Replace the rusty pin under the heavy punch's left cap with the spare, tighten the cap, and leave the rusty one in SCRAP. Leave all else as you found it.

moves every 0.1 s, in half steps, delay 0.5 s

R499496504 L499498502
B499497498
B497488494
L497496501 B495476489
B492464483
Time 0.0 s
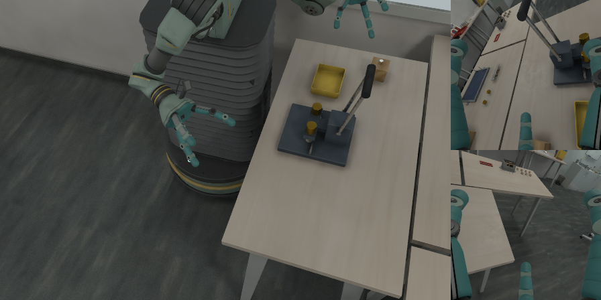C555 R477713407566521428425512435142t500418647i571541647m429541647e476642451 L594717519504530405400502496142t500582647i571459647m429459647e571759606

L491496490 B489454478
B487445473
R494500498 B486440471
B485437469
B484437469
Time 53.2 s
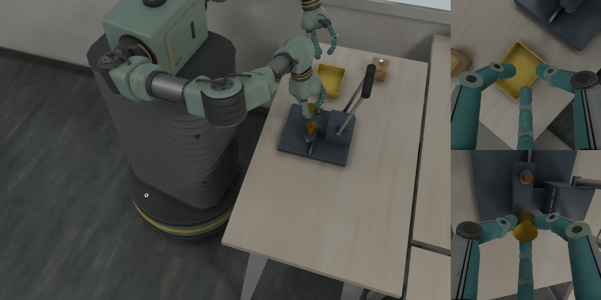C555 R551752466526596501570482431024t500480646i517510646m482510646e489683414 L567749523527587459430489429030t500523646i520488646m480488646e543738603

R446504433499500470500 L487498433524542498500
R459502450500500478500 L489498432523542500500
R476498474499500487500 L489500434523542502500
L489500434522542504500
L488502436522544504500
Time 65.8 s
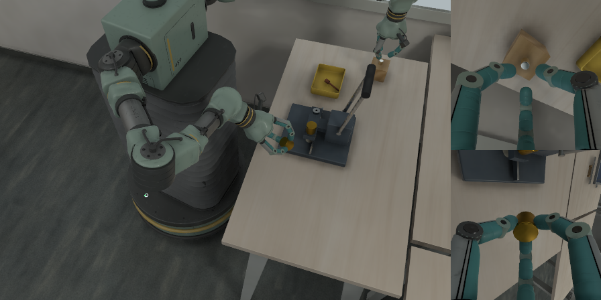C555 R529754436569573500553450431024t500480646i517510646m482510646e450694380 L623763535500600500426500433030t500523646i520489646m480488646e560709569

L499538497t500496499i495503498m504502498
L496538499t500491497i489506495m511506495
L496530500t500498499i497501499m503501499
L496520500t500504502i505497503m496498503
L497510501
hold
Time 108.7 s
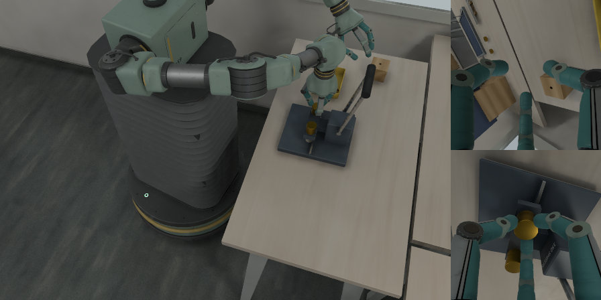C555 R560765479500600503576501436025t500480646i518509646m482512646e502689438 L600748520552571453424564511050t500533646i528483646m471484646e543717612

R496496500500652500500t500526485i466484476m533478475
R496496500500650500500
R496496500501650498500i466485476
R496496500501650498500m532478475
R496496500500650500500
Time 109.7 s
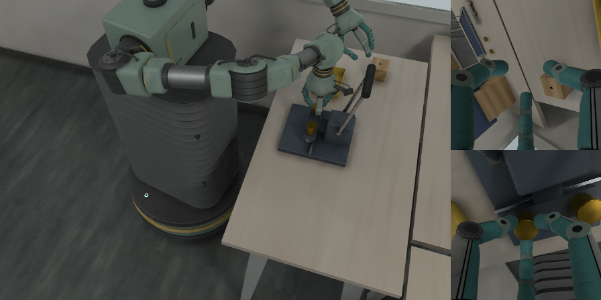C555 R560765478502600498404502471025t500480646i518509646m482511646e503691438 L600748520552571453424564511050t500533646i528483646m471484646e543717612

R497496501498650499500
R497496501498650499500
R497496501500640500500
R497496501500626500500i466486476
R497496501500594500500
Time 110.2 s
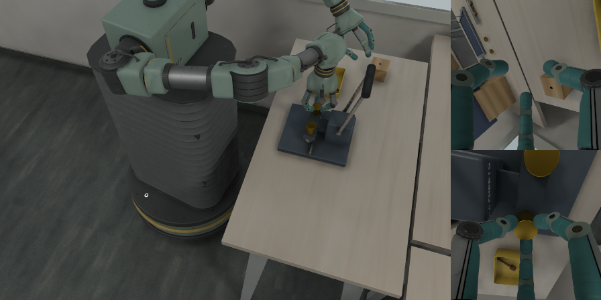C555 R560765478499600497422501563025t500480646i518509646m482511646e503693439 L600748520552571453424564511050t500533646i528483646m471484646e543717612

R497496501500556500500i464488475m530476475
hold
Ri462491475m527473476
hold
Ri462493476m527472476
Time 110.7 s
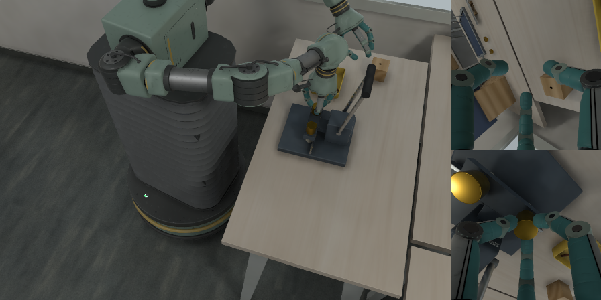C555 R560765478497600499515502599025t500480646i518508646m483512646e504697439 L600748520552571453424564511050t500533646i528483646m471484646e543717612

Rt500520489i470491481m524480482
R497494501t500507497i489497496m508492496
R496492500t500499500i501499500m499500500
R496484500t500499500i502500500m498501500
R496474499t500498500i503501500m497502500
R496456499500500496500t500497500i503502500m497502500
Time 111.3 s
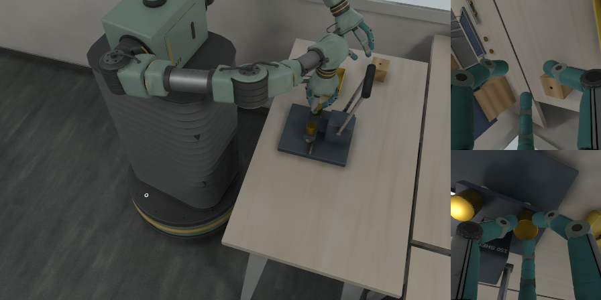C555 R560765478496600500546502589025t500480646i519507646m485514646e504697439 L600748520552571453424564511050t500533646i528483646m471484646e543717612

R493444495500498494500t500497500i503504500m496501500
R486436486500490483500t500489500i509509500m489503500
R476438474501482475500t500481500i515513500m482506500e469470429
R466448459500478466500t500480500i517513500m481508500
R458460452500476461500
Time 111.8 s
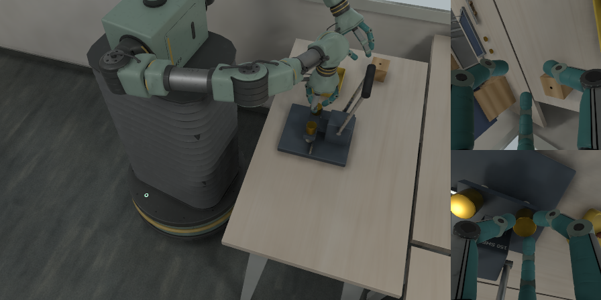C555 R560763479496600500546502589031t500476646i522507646m482516646e504696439 L600748520552571453424564511050t500533646i528483646m471484646e543717612

R456472447498476461500m493503500
R452478446498476461500
R451484443495476462500
R451484443495476462500m499500500
R449484442493476461500
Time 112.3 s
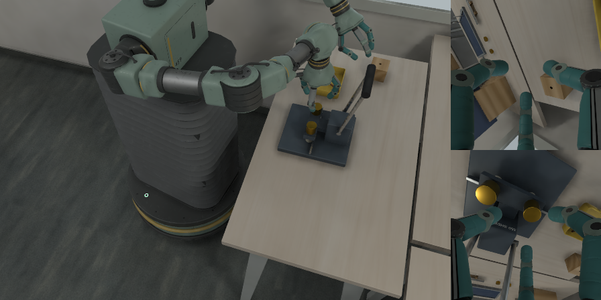C555 R557751474512599500538495593071t500456647i538521646m463522647e499689429 L600748520552571453424564511050t500533646i528483646m471484646e543717612

R448484440491476460500
R447486437490478460500
R447486437489480462500
R450486440490482464500
R454486446490484469500e416518440
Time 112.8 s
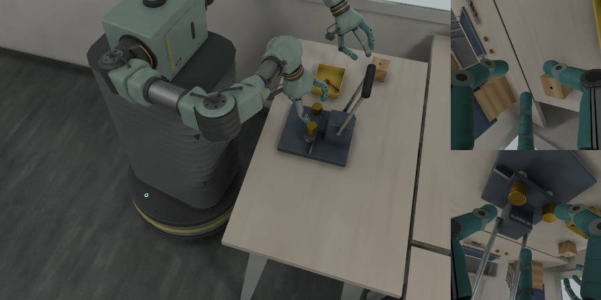C555 R549748464537593502521490597079t500452647i542524646m459524647e485688407 L600748520552571453424564511050t500533646i528483646m471484646e543717612

R463488456490488475500e431514455
R473492469493490480500e449512470
R483494483
hold
hold
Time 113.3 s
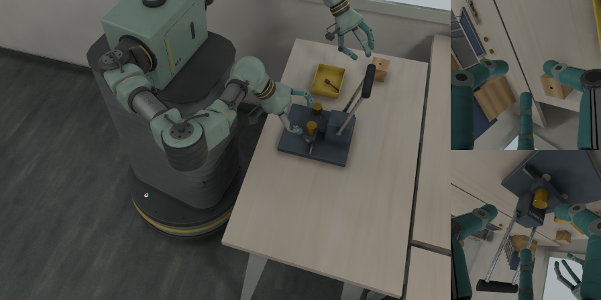C555 R539744450563578504501494600079t500452647i542524646m459524647e467691390 L600748520552571453424564511050t500533646i528483646m471484646e543717612

R498498499
hold
hold
hold
hold
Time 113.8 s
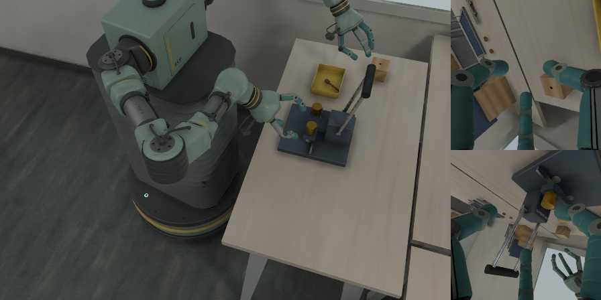C555 R535743445571571504495498600079t500452647i542524646m459524647e457693383 L600748520552571453424564511050t500533646i528483646m471484646e543717612

hold
hold
hold
hold
hold
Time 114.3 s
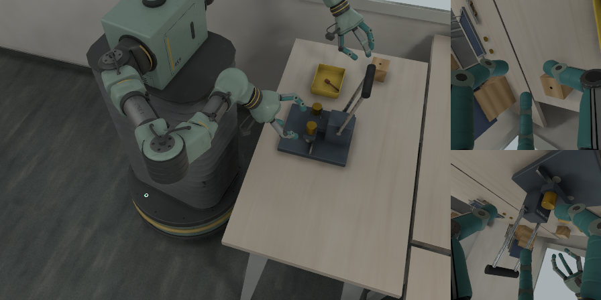C555 R535743445571571504495498600079t500452647i542524646m459524647e457693383 L600748520552571453424564511050t500533646i528483646m471484646e543717612

hold
hold
hold
hold
hold
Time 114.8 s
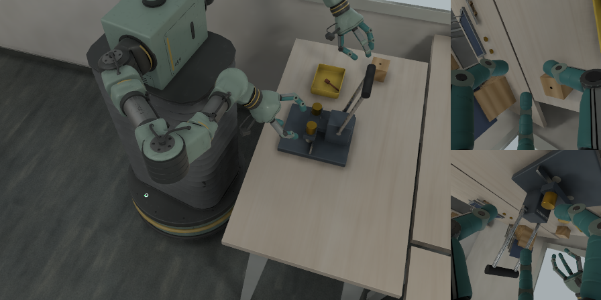C555 R535743445571571504495498600079t500452647i542524646m459524647e457693383 L600748520552571453424564511050t500533646i528483646m471484646e543717612

done
